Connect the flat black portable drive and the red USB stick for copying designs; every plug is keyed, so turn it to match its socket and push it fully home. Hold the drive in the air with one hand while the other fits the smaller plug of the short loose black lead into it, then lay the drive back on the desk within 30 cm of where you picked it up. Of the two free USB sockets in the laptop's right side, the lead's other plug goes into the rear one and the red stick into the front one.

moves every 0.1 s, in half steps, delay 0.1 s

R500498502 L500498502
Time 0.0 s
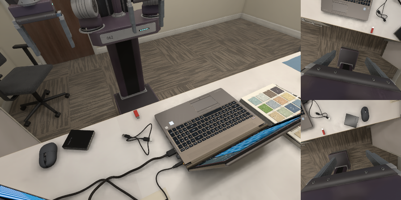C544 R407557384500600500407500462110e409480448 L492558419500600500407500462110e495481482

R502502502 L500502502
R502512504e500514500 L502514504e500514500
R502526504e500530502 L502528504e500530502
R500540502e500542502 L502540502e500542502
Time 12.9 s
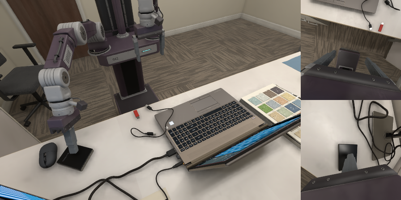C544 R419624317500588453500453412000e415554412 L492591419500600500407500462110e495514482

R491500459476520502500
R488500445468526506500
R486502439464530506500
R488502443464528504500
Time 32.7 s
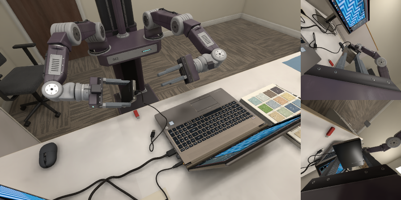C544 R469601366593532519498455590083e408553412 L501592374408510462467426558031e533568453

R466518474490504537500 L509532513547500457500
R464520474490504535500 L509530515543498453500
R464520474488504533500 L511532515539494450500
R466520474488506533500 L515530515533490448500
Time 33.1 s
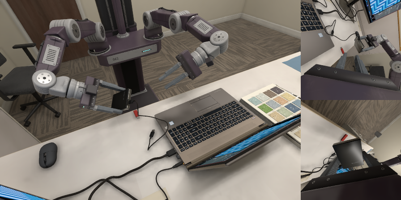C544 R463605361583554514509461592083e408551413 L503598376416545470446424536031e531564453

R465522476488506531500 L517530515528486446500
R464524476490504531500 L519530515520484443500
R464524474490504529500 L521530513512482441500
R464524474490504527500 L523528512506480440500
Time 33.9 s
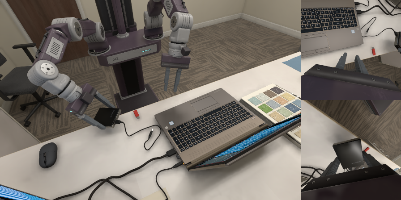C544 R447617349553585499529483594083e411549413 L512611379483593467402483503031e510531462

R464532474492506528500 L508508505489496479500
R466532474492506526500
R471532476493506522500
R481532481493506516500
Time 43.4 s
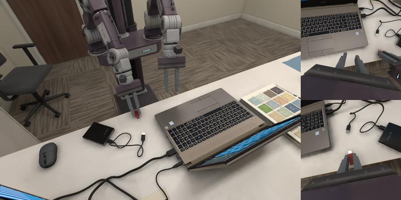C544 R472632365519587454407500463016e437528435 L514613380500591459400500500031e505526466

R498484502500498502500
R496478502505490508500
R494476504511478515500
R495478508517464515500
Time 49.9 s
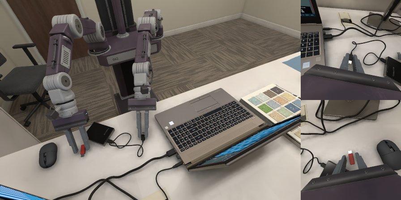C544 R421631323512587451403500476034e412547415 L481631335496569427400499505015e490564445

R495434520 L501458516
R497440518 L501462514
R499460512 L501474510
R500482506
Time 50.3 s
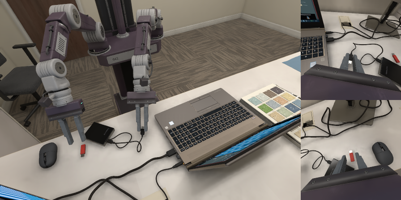C544 R421620326512586451403500476034e411539419 L481624337496569427400499505015e490557447

L500496504
hold
hold
L502496502
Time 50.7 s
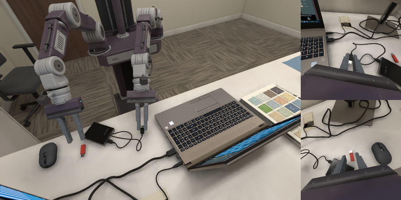C544 R420618326512587451403500476034e411538420 L481623337496569427400499505015e490555447

hold
hold
hold
hold
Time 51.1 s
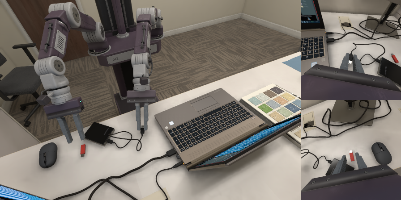C544 R420619326512587451403500476034e411538420 L481623337496569427400499505015e490555447

R505492508507508492497 L501494508504498502500
R511488515513520485494 L501488516510496505500
R519482523524534473500 L500480528520492507500
R528476530532546464500 L501476540525492512500
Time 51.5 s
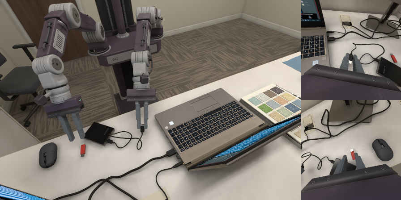C544 R422617328514589456401509485028e411538419 L481622339496572431400497502015e490555447

R530474536539552458500 L501474552529492518500
R531476540541552459500 L502472562531492520500
R531476546543552461500 L502474564531494522500
R533474554547554461500 L500474564531496524500
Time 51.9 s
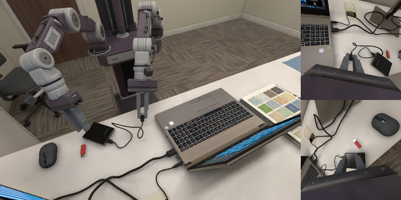C544 R427613334526592471408533522028e410542417 L481617348492582444401487495015e492550449

R534474558549554461500 L496474562528498528500
R534476558550554463500 L496476562526502530500
R534478556552552465500 L496476556522502531500
R535480554554550467500 L495478550520502531500
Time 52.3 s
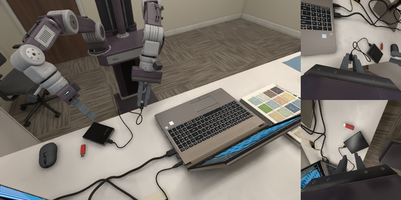C544 R435608346545589490440538571028e408543417 L481611361475589463406469489015e497546450

R535482550558548468500 L493480546516504535500
R535484546558546470500 L491480542514506537500
R533484542558542472500 L492482534512506539500
R532486536556540474500 L494484530507506541500
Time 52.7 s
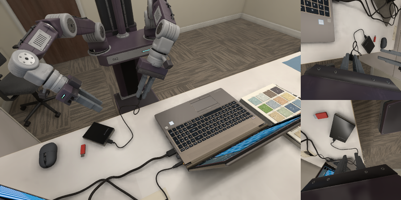C544 R442604355563578505476513596028e405546415 L479607369453584473415448487015e504545451

R532488532558538476500 L496486524503506542500
R532490530562536476500 L497486518499506540500
R532492526564532476500 L499488512495506540500
R531492524564530476500 L501488508491506542500
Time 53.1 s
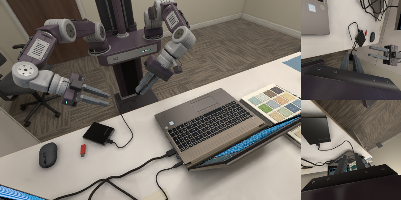C544 R449602361578560515502473596028e403550414 L478605373430568478433427489015e511549451

R531494522564528476500 L504488506489504543500
R531494520564524476500 L506490506487502541500
R531496520564520478500 L506492506483502541500
R529498520566516478500 L508492505477502541500
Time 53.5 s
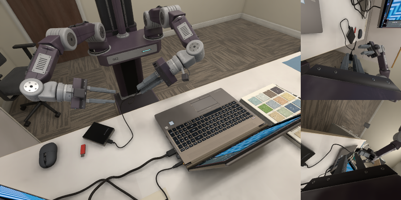C544 R455601365591536522510431572028e401558411 L479603374413542475457410497015e518556450

R530498526566514478500 L508492507475500538500
R532500530564510478500 L507492508478498535500
R532498532555506482500 L505494510482498527500
R532498530545504485500 L503496508487500519500
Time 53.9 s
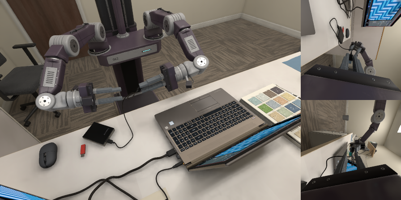C544 R462602369596510524502405532028e402564409 L480601375405514471482402512015e523565449

R535498524531502490500 L502496506491500509500
R535500520518500493500
R529498514 L500498504
R519498509
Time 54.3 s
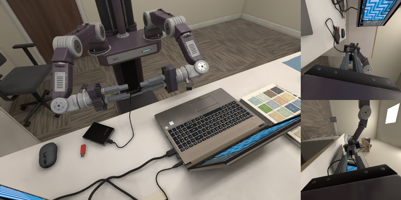C544 R469602374597498524495401512028e405565409 L481601375405506470488402517015e524568449

R510498505
R504498504
hold
R500498502500500500500
R500498502
R498498506
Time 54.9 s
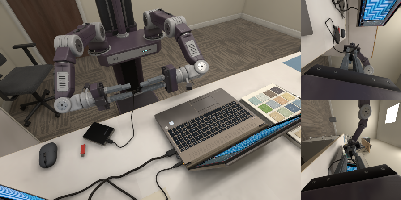C544 R471602374597498524495401512028e407564409 L481601375405507470488402517015e524568449

R495500512
R497500518498500498500
R498502526
R506502526498498498500
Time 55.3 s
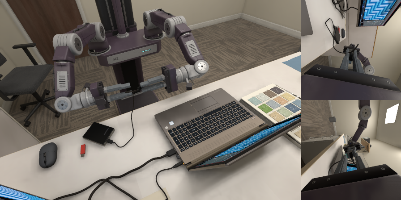C544 R470602376597497524494401513028e407563409 L481601375405507470488402517015e524568449

R519500523
R527498516
R527498510
R522498503
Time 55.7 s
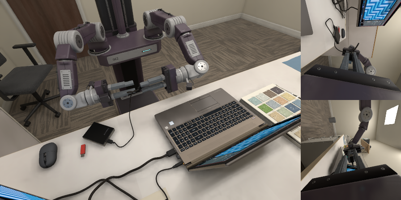C544 R474602380597497525493401513028e408560410 L481601375405507470488402517015e524568449

R514496499
R506496498
hold
hold
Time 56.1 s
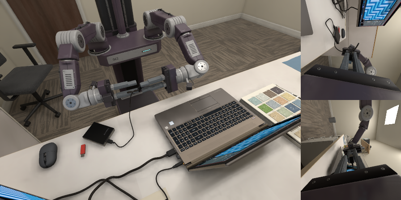C544 R477602380597497525493401513028e410560410 L481601375405507470488402517015e524568449

R502498500
R504498498500500500497
R508498495500500502500
R510498493
R509496493500500500497
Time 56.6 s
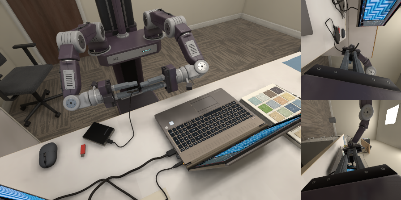C544 R478602379597498525494401513025e411561410 L481601375405507470488402517015e524568449

R507496492
R507496492
hold
R502498500
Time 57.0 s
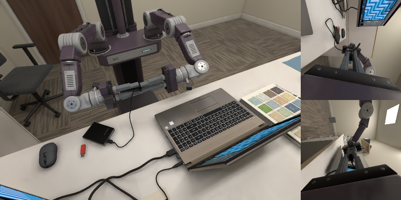C544 R479602377597497525494401513023e412563409 L481601375405507470488402517015e524568449

hold
R500498502498502502477
hold
R500498502500500500500
hold
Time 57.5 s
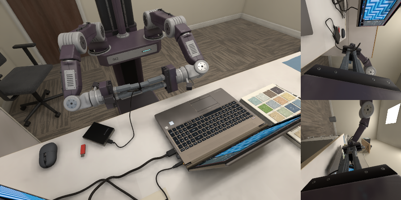C544 R479602377597498524495401514015e412562409 L481601375405507470488402517015e524568449

hold
hold
hold
hold
L500498504500500502519
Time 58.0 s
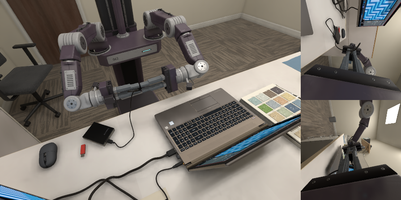C544 R479602377597498525494401514015e412562409 L481601375405507470488402516015e524568449

hold
hold
L500498502
L506498504
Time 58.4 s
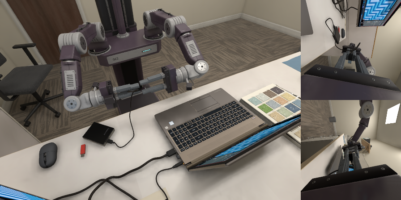C544 R479602376597498524494401513015e412563409 L481601376405506470489402516034e524568449

R500498502 L516496507
L529496512
L541496517
L543496517
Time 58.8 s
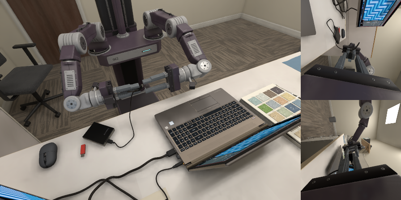C544 R479602376597498525494401513015e412563409 L485601377405506470489402516034e526569450

L535496514
L521496511
hold
hold
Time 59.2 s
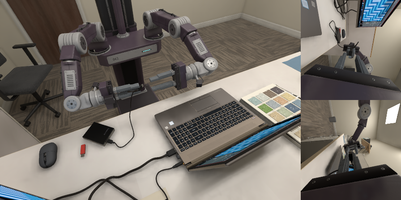C544 R479602376597498525494401513015e412563409 L492600379405506470489402516034e530570451

hold
hold
R500498502498500502500 L510500505496496498500
R500498500494500506500 L524500508492488493494
R502496496485498513500 L541502511489480489500
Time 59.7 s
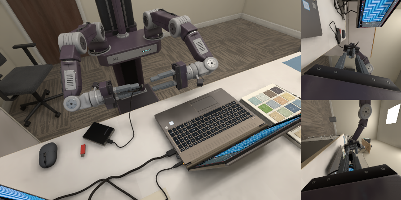C544 R479602376597499525495401514015e412562409 L493601379406506468487402518034e530569452

R502494494475498520500 L555502516485474485496
R503492490464496530500 L563504518483468481500
R503492488456492535500 L567506518483468479496
R505492486450488537500 L567506518485468477500
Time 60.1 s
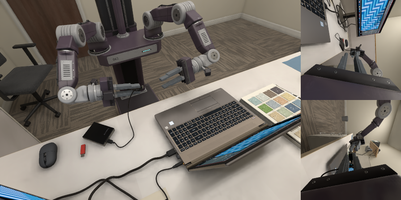C544 R480601374595520525511407534015e413555411 L505602381415511448473407524020e534556458

R505494484448486537500 L567506518487468477495
R503494482446484537500 L567506516492470475500
R503496484446480535500 L567508516494470474496
R503496486448476531500 L565508516494472472500
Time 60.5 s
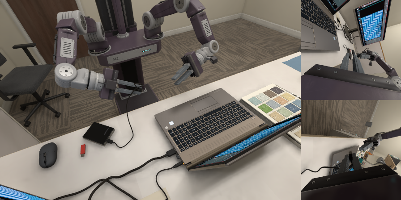C544 R480600371582553521527431568015e417545416 L519603385432519429452416524011e538545466

R503498486448474529500 L565510516496472472497
R503498486448472529500 L567512516500472472500
R503498486448468529500 L567512516502472472500
R503500484448464529500 L567512516504474470500
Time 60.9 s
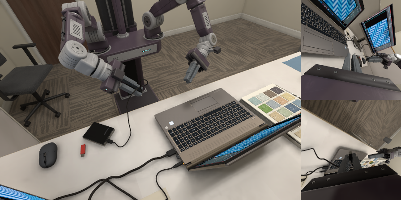C544 R481600368567573513524463590015e423539420 L532606387450527418434426516007e538537472

R503502484448462527500 L565512516506474468493
R503504484448460527500 L567514516508476468500
R503506486450458525500 L565516516510476471500
R503506486454456525500 L567516516512478471500
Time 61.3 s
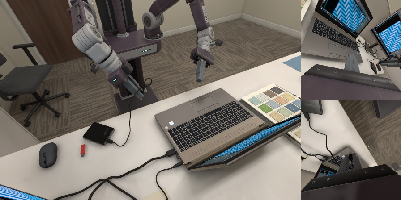C544 R482601363547588496497506600015e428534425 L548609391476540411417445498000e537531477

R501506486458456523500 L567518516516478471500
R501510486460454523500 L567518516518480471500
R501512484458452523500 L565518516520480471500
R503512484460450525500 L565518514522482471500
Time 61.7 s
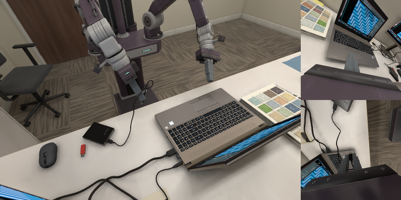C544 R483603360534592482461531587015e433532429 L562613394498552414409464480000e535528479

R501512484462450526500 L565520514524482473500
R501514486464450524500 L567520514526484476500
R501514486467450522500 L565522516527484478500
R501514486468448524500 L555528514525486480500
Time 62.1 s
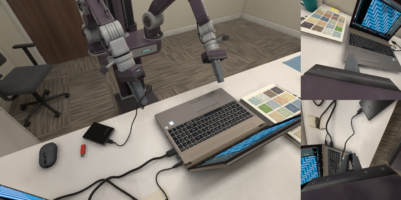C544 R483606357527591469427540556015e435530432 L576618396518564425407486465000e533527479

R501518484468448526500 L542536509521490483500
R503520484468446528500 L524542504513494491500
R501520484468446528500 L508546501506496496500
R501520484470446528500 L498536500502498498500
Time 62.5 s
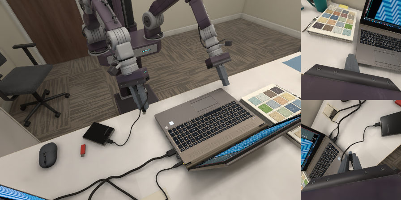C544 R484611353523588458406532514015e437530434 L584626398529570435409499459000e534531475

R501520484470446528500 L496520498
R501518486472450526500
R501516488474456524500 L496500500
R501514490481466519500
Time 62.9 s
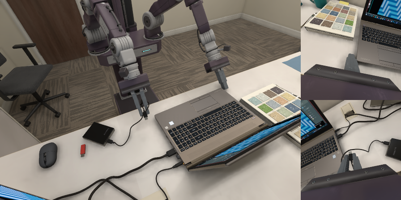C544 R484615349523583449404511473015e438530433 L584631398529571436409500458000e536534473

R498510494487476513500
R498504498493488508500
R498500500498496502500
hold
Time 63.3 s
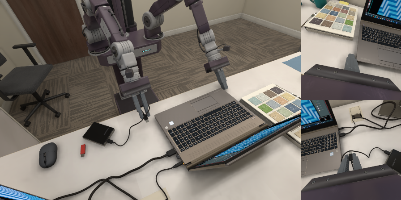C544 R485617348524581446409500459015e439531433 L584631398529571436409500458000e535534473

hold
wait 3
R496496500 L496498500
hold
hold
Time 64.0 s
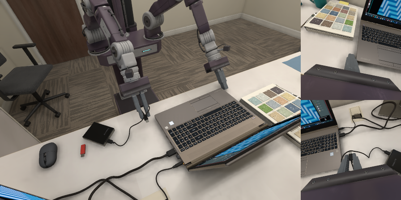C544 R484617348524581446409500459015e439531433 L584631398529571436409500458000e535534473

hold
R504504498
R510512493
R519522485
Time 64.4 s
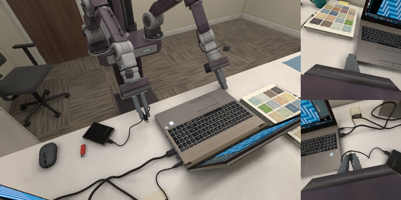C544 R485618347524581447409500459015e439532432 L583631397529571436409500458000e535534473

R523530481
R527536482
R527538484
R523536491
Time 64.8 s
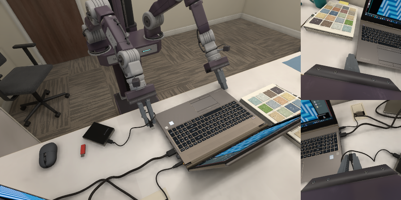C544 R490624343524581447409500459015e443539428 L583631397529571436409500458000e535534473

R516528499
R510518503
R504510504
R500504504
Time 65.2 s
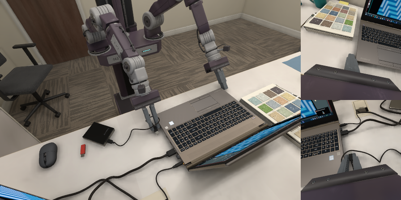C544 R494630342524581446409500459015e446545426 L583631397529571436409500458000e535534473

hold
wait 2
R500498502 L496498500
R502498502 L494498500
R506498504 L490498497
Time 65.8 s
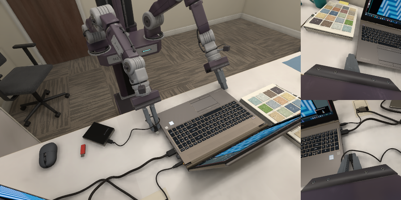C544 R494631343524581446409500459015e446545426 L583631397529571436409500458000e535534473

R508498507 L488498495
R509498509 L486498495
R509498511 L488498495500502500500
R511498519500502500500 L490496493500506500500
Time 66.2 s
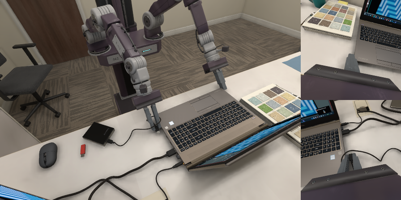C544 R495631343524581446409499459015e447545427 L582631397530571436409500458000e534534472

R510500527500506498500 L493496492500508500500
R510500537502508498500 L497496488498510500500
R507500543504508498500 L499496488498514500500
R505500544502508498500 L499496486496516502500
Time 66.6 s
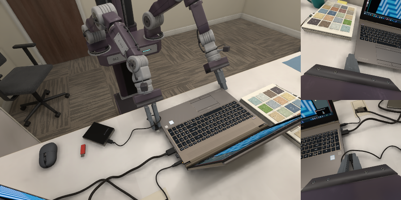C544 R495631345520580444407498463015e448544428 L583631396528571436408501461000e535534472

R505500546504508496500 L497496486496516502500
R505500546502510498500 L497496484498516502500
R505500546504510498500 L495496484498516500500
R505500544502508498500 L493496482496516500500
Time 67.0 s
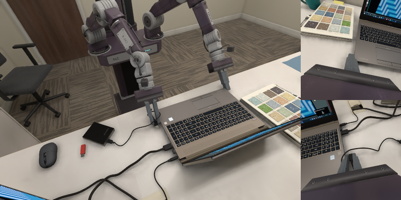C544 R494631351516580443404498471015e449541432 L586631395523571434405501468000e538537473

R505500544502508496500 L493496482496518502500
R505500544504508496500 L493494482498518502500
R505500546504508496500 L491494481498518502500
R505500546502508498500 L491494481496516502500
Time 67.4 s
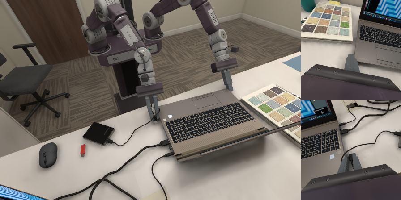C544 R493631357511580441402499479015e451538435 L589631394518571432403501476000e541540473

R505500542504508498500 L489494483496516502500
R506500536504504498500 L487494485498514502500
R508500529502502496500 L485494487498512502500
hold
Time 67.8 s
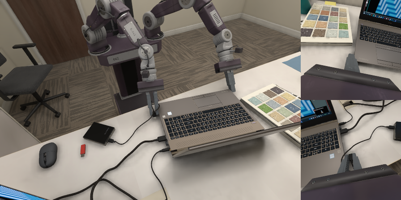C544 R493631363507581441401498486015e452536438 L591631392513571431402502483000e544543473

hold
hold
hold
R509498517502498498500 L481494491496508504500
R509498521502500498500 L483494489496510504500
